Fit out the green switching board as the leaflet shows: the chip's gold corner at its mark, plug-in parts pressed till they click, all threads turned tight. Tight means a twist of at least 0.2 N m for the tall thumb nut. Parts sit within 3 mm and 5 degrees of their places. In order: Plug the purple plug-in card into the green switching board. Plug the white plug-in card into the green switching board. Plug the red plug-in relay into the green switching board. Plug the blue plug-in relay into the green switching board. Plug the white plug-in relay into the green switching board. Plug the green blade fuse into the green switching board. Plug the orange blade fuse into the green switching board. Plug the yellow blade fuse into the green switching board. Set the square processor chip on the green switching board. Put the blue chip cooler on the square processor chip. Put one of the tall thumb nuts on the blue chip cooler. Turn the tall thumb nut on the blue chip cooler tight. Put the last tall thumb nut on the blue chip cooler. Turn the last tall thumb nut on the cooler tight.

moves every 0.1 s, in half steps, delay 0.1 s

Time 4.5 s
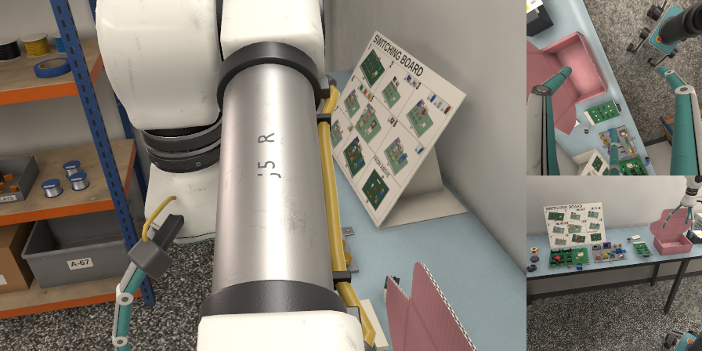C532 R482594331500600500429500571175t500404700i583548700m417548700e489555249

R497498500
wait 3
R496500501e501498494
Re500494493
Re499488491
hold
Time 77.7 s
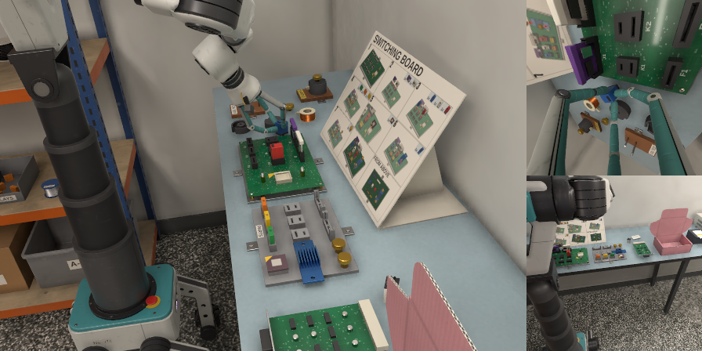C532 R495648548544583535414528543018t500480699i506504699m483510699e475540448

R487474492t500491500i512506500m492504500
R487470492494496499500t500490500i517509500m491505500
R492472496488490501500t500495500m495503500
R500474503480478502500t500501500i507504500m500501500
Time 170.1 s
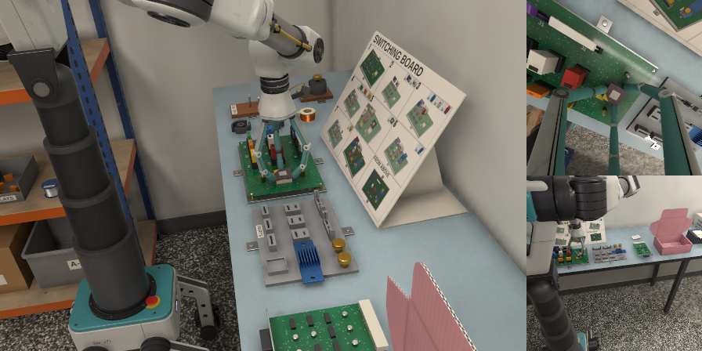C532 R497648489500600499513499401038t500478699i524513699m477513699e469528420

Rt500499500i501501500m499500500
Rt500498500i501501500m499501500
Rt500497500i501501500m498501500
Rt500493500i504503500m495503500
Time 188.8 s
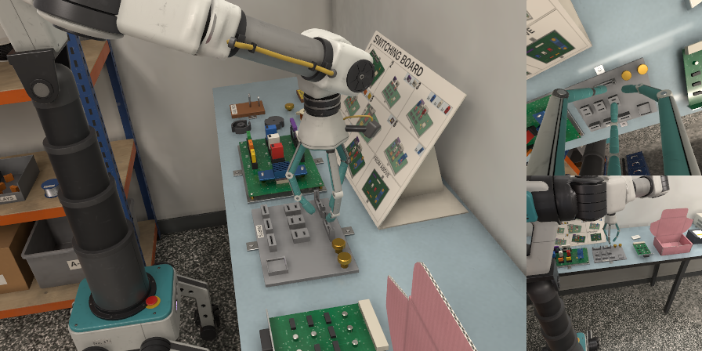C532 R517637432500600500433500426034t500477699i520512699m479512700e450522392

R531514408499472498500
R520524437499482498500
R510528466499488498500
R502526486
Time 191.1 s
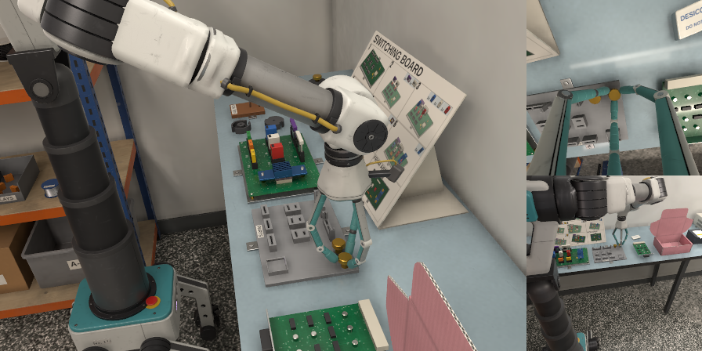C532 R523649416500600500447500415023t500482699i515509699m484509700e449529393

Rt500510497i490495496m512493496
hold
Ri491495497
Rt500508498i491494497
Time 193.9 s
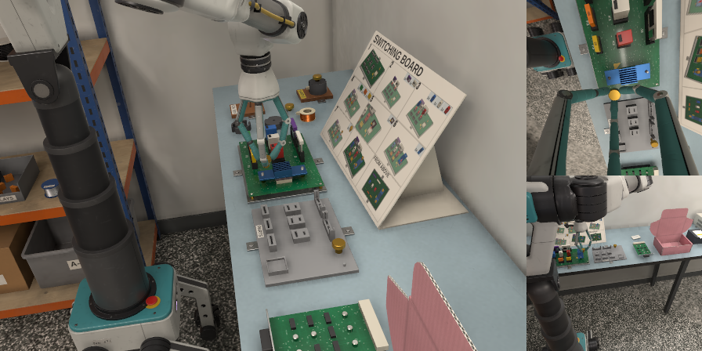C532 R488634483499600500586500448020t500484699i515509699m486508700e463520408

R490524514
R495520503
hold
hold
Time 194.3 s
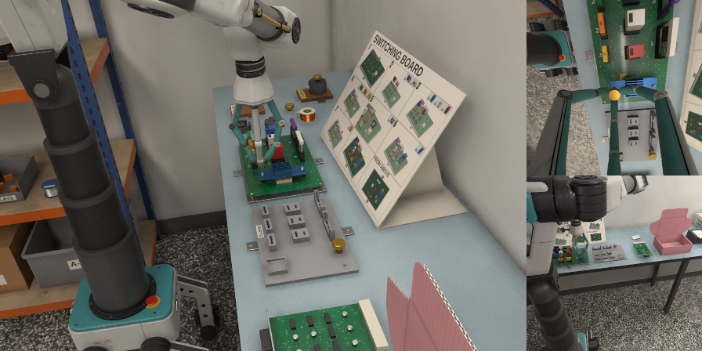C532 R486638487500600501589501454020t500484699i515509699m486508700e465523411

hold
hold
R498500501
R498502501
R498506501
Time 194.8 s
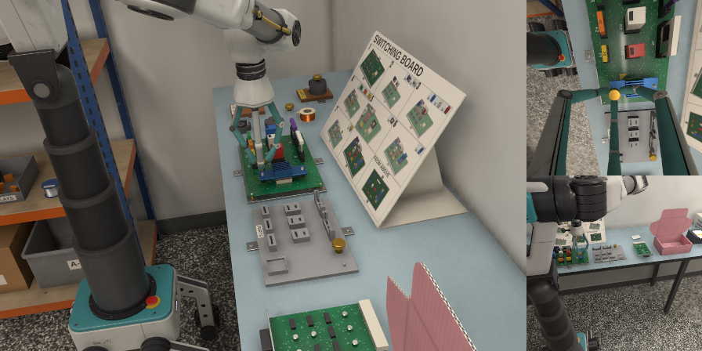C532 R486639487500600501589501454020t500484699i515509699m486508700e465523411

R497508502497500500500
R497508502
R497506502
R498506501
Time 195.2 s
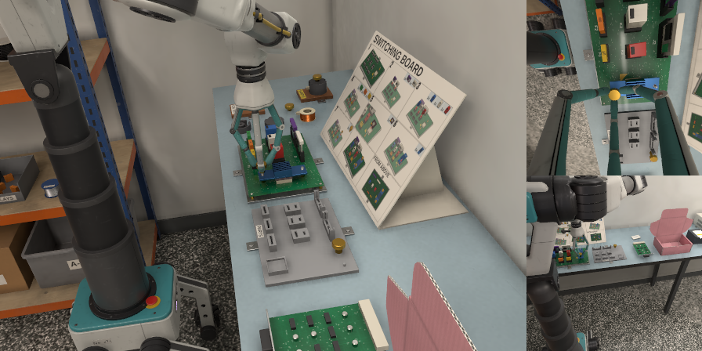C532 R486640487500600500589500454020t500484699i515509699m486508700e465524412

R498506501
hold
hold
hold
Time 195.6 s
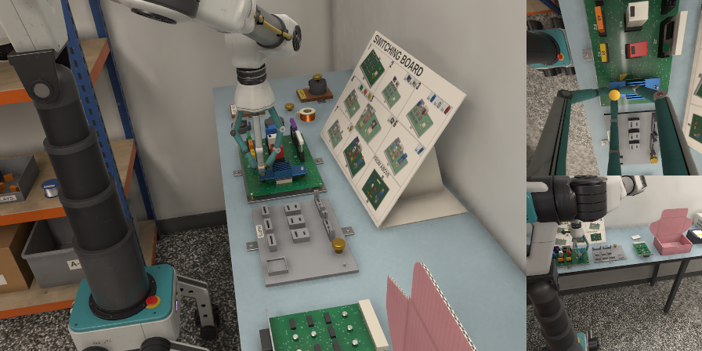C532 R486641487500600500589500454020t500484699i515509699m486508700e465525413

R497500502500518500500t500508498i489493496m511493496
R497500502500542500500
R497500502500578500500t500509497i488493495m512491495e494506492
R498498501500610500500t500511496i486492494m513490494
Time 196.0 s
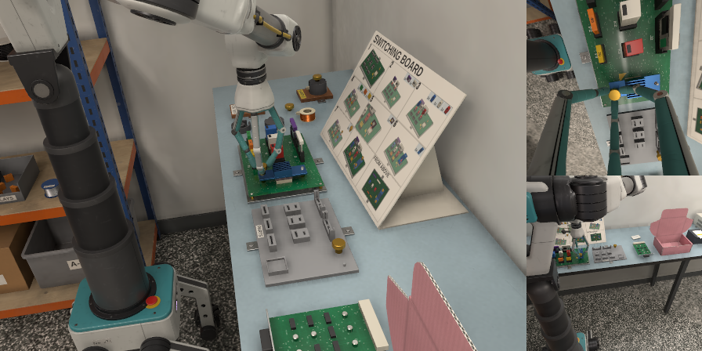C532 R486641487500600500582500442020t500484699i515508699m487509700e465525412

R500498503500630500500t500512496i484491494m514489493
R500498503500638500500t500510497i486493495m512490495e493510490
R498498501499640498500t500508498i488494496m510492496
R498498501499642498500
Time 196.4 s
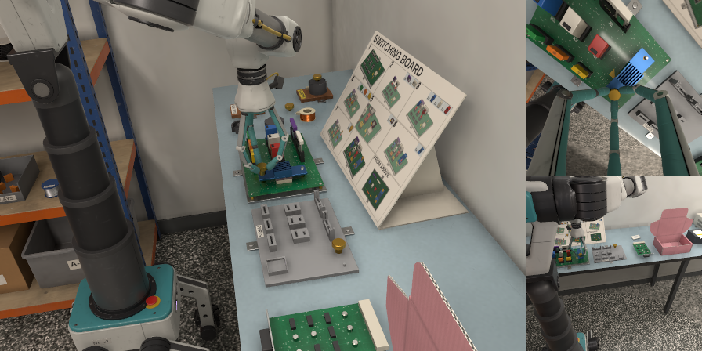C532 R486642487499600500524500403020t500484699i515508699m487508699e465527412

R498498501499642498500m510492496
R498498501500644500500i489495496
R498498501500642500500e491514491
R498498501500642500500
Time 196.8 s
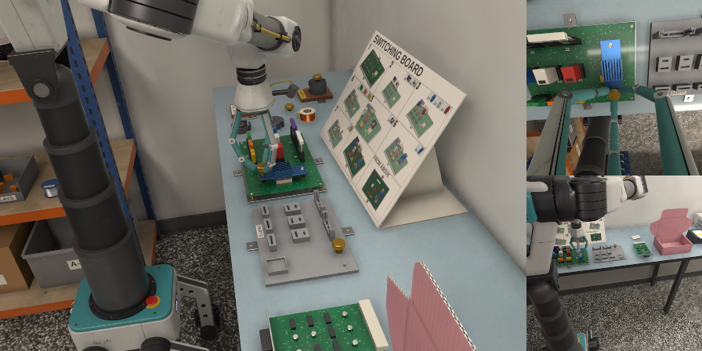C532 R486641487500600500446500416020t500483699i515508699m486508699e464529411

R498498501500642500500
R498498501500642500500
R498498501500642500500
R498498501498642501500e493512493
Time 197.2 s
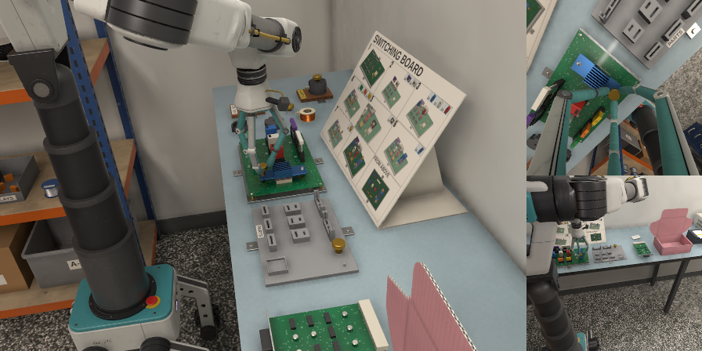C532 R486642487500600501402500480020t500483699i515508699m486508699e462532409

R498496501498642501500
R498496501498642501500
R497498500500642500500t500510497i489493496m512491495
R497496500499642498500t500509498i490494497m511492496
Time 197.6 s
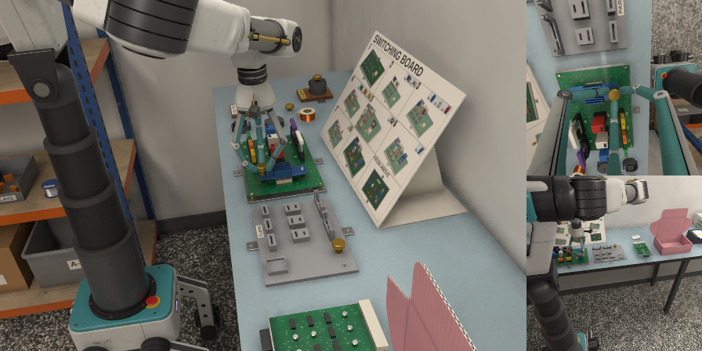C532 R486641487499600500418499557020t500484699i515508699m486508699e461534409

R496496501500642500500e490516492
R497496502498638501500t500509497i489493496m512491495
R497498502500608500500t500511496i487492495m514490494
R497498502500570500500t500509497i489494496m511492496
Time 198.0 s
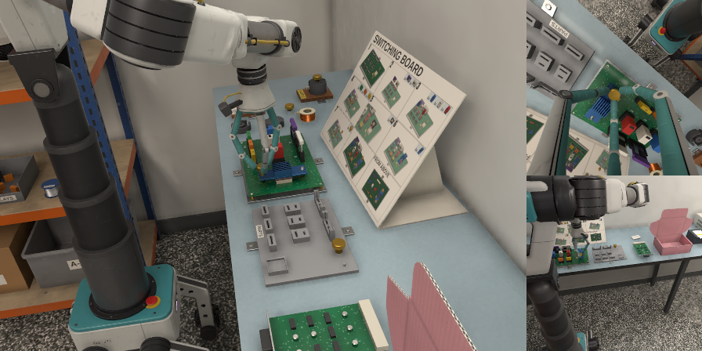C532 R486641487500600500483500598020t500484699i515508699m486508699e460537408

R496496501500528500500t500503499i496498499m504497499
R497496502500492500500t500499500i501500500m499500500
R497498502500446500500t500498500i501501500m499501500
R497498502500406500500t500498500i502501500m499501500e506484501
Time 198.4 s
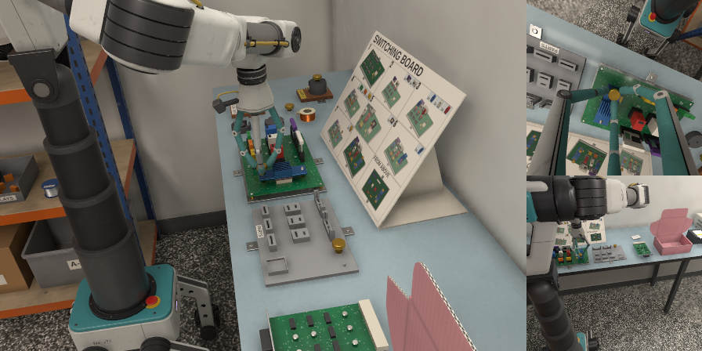C532 R486641487500600500498500600023t500482699i516509699m484509700e459539407

R498498501500380500500t500498500i502501500m499501500
R498496501500368500500
R498498501500366500500t500499500i500499500m499501500
R498498501500364500500t500499500i500499500m499501500e507482503
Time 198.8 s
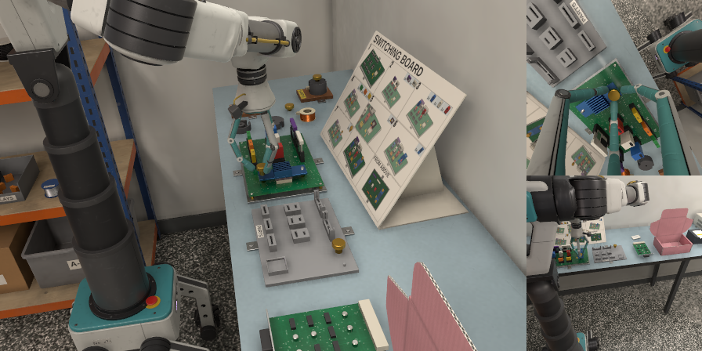C532 R486641487499600500437499578027t500480699i518510699m483509700e460536408

R497498502499364498500i500500501
R498498504499364498500i500501500
R498498504500364500500i500501500
R498498501500364500500e506482501
